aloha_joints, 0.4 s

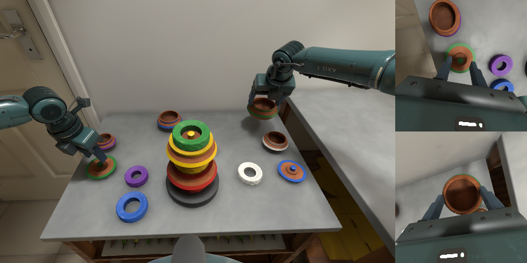R joints 98 31 -111 63 -92 58 -140, 678 -256 117, 42 -4 -91, -9 -100 0, 84. L joints 92 58 -105 102 84 -66 22, 496 281 63, 19 -8 -98, -38 -92 0, 42. Torso joints 256. Base. Camera 113 -3 490, 74 -3 -67, -4 -100 0
[1.613, 1.021, -1.830, 1.776, 1.465, -1.153, 0.387, 0.39, 1.707, 0.547, -1.932, 1.100, -1.614, 1.020, -2.438, 0.76, 0.256, 0.000, 0.000, 0.000]

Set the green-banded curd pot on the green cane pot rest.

[1.613, 1.021, -1.830, 1.776, 1.464, -1.153, 0.388, 0.39, 1.861, 0.594, -1.907, 1.397, -1.630, 1.141, -2.298, 0.67, 0.256, 0.000, 0.000, 0.000]
